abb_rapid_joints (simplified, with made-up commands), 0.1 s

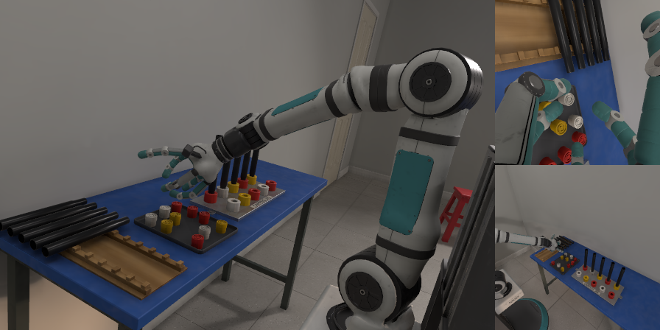R joints 17 -7 127 58 33 1, 586 -34 162, 69 28 -67, 45 -89 10, 75, tips 0 -26 147, 97 -32 140, 16 21 147, -50 68 147, -25 -8 147. Torso joints 424. Base. Camera 46 652 475, 42 -87 -26, -87 -47 17
MoveAbsJ [16.5,-6.8,126.5,58.2,33.2,0.9], v10, fine, tool0;
g_MoveTo 75.4;
Set_thumb [0.0,-26.2,147.0];
Set_index [97.4,-31.8,139.7];
Set_middle [16.0,21.4,146.6];
Set_ring [-49.6,68.2,146.8];
Set_little [-25.2,-8.4,146.7];
Set_torso [423.7];
Set_base [0.0,0.0,0.0];

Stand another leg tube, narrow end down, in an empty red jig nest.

MoveAbsJ [7.9,-5.4,123.2,40.8,29.5,16.6], v800, fine, tool0;
g_MoveTo 76.1;
Set_index [97.5,-31.9,139.7];
Set_middle [16.0,21.5,146.5];
Set_ring [-49.6,68.2,146.7];
Set_little [-24.7,-8.5,146.4];
Set_base [0.2,0.1,0.0];
